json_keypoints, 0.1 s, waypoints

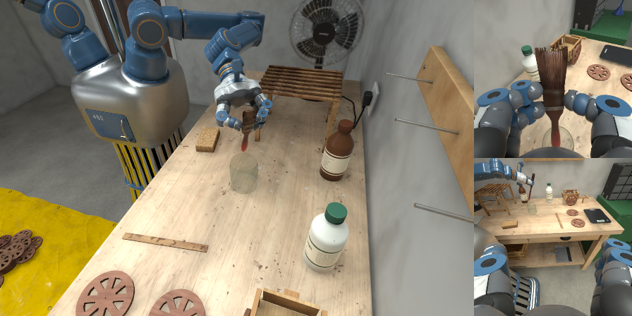R 440 -110 332, 5 93 -37, 100 -8 -6, 115, tips 0 -72 116, 15 70 117, -15 70 117. L 315 583 246, 74 51 -44, 57 -82 -1, 22, tips 0 24 107, 15 -21 109, -15 -21 110. Camera 749 719 559, -69 -26 -68, -32 95 -4
{"right": {"points": [433.9, -221.3, 375.5, 373.1, -104.6, 335.5, 507.0, -115.0, 327.7], "thumb": [0.0, -71.6, 115.8], "index": [15.3, 70.4, 117.4], "middle": [-15.3, 70.4, 117.4]}, "left": {"points": [226.2, 521.1, 298.6, 326.7, 565.3, 245.8, 302.8, 600.1, 246.3], "thumb": [0.0, 23.8, 107.0], "index": [15.2, -20.8, 108.9], "middle": [-15.3, -21.1, 109.7]}}

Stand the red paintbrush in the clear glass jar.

{"right": {"points": [433.9, -221.6, 375.6, 373.1, -104.9, 335.5, 507.1, -115.3, 327.8]}, "left": {"points": [226.4, 520.1, 294.3, 322.7, 570.4, 241.7, 307.2, 593.0, 241.9], "thumb": [0.0, 19.0, 104.3], "index": [15.3, -17.1, 107.2], "middle": [-15.2, -17.7, 107.4]}}
